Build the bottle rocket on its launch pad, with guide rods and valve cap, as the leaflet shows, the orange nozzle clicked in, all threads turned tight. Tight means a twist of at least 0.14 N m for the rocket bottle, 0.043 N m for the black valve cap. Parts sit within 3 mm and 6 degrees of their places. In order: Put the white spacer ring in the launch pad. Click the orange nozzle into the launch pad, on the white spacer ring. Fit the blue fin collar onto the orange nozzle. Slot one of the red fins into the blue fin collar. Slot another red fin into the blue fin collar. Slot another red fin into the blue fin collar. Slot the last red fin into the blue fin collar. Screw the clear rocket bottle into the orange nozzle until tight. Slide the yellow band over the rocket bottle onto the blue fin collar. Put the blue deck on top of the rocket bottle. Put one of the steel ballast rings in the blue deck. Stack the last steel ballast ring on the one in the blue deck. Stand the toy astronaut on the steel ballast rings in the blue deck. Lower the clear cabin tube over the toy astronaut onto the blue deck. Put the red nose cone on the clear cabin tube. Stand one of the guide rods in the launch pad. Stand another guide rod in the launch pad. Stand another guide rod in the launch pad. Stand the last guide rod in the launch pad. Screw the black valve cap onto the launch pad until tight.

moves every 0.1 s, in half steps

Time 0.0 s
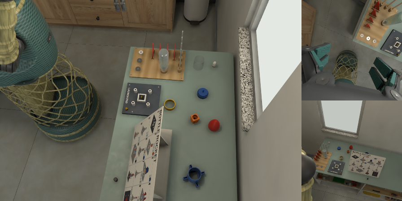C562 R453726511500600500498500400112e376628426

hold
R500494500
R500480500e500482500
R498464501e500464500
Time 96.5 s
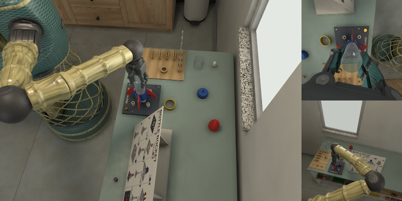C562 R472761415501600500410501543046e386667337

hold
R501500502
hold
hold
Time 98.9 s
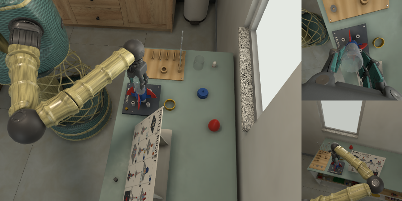C562 R472761415499600500581501441048e389689329

R499500503500506500500
R499500503501524502500
R499500503501546502493
R499500503500572500504e498498501
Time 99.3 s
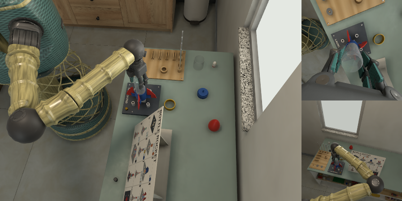C562 R472761415499600500569501427047e389688330

R499500503501592502500
R500500500501600502500
R501500502501600502500e499490503
R501500502501598502500
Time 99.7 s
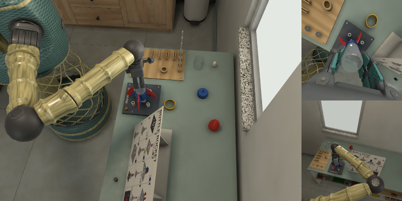C562 R472761415499600500503500400047e388686330

R501500502501598502500e496490501
R499500503500600500500
R499500503500600500500e497488503
R499500503501600502500
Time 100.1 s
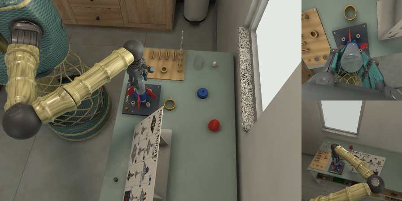C562 R472761415500600501434501425047e387683331

R500500500501602502500e497484505
R500502500499602503500
R498502501499592503500e501480508
R498502501499572503500
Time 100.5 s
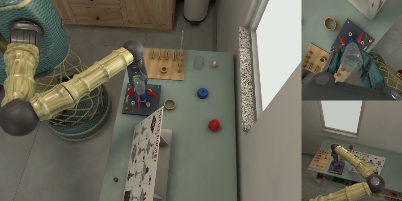C562 R472761415501600501401501490047e387679332

R498500501499548503500
R500500500501524502500
R501500502
R501500502500504500500
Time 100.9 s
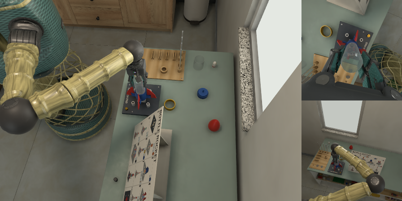C562 R472761415500600501401500511047e387677333

hold
hold
R500500500500502500500
R500500500500498500500
R500500500500496500500e501508497
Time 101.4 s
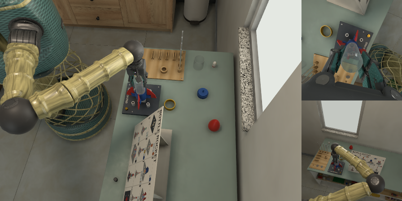C562 R472761414500600501401500510047e387677333

R498500501498494501500
R498500501500492500500
hold
R500500500500498500500
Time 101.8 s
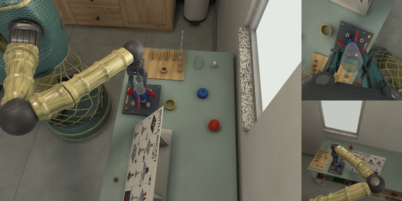C562 R472761414500600501400500506047e387678332

hold
hold
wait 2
R498500501
hold
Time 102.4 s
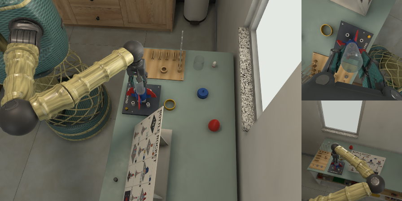C562 R472761414500600502400500506047e386679332

R500500500498500501525
R500500500
hold
hold
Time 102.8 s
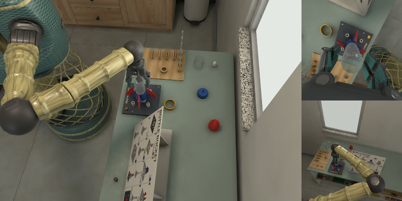C562 R472761414500600501400500506072e387678332

R498496501
R501482502
R501464502e495514491
R499446503e494536483
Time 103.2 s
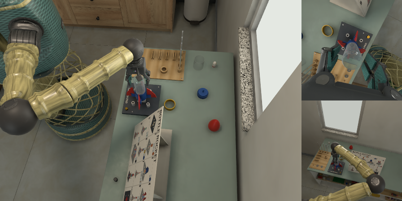C562 R472757414500600501400500506072e386679332

R500442500501496502500e500536487
R513450496499480509500e516502505
R526468496499464517510e536470526
R536488495501452523500e550460538
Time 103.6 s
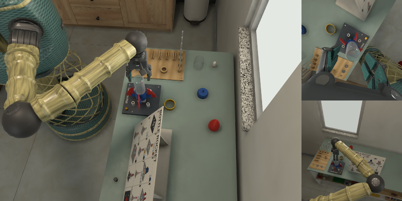C562 R475747413494600500401494492072e389680333

R539504491502446527500e560466541
R542510486505442528500e567476543
R542514486509444529500e567484543
R542512488513444527500e565490544
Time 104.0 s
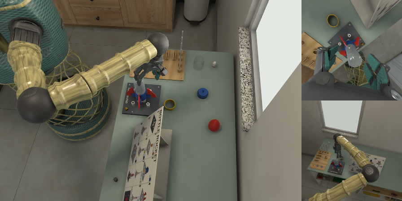C562 R484749411473596498416475451082e403675342

R541510489516444529500e565496544
R541510491518446528500e567504545
R542512488520448529500e567510545
R541514489522450529500e566500554
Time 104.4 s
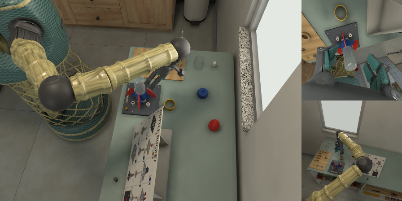C562 R493751408453588495451469419082e418675352

R541516489524450530500e567480571
R539522491527452531500e570472585
R539532491531454530500e572480592
R541552489530458528500e574500592
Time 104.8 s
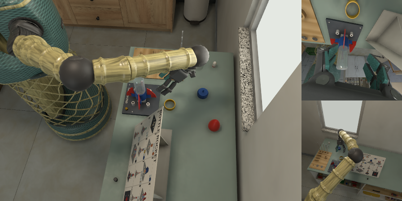C562 R501756406438578493485479403082e433671369

R536572488530464526500e577516593
R525592492521474518500e567530575
R514602498511486509500e550548543
R504600499e533554517
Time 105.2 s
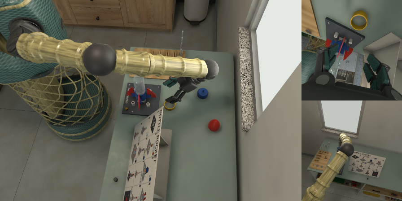C562 R509776404426567491511498401082e448679385

R499592498e523548507
R497570499e516536503
R498546501e509524501
R498524501
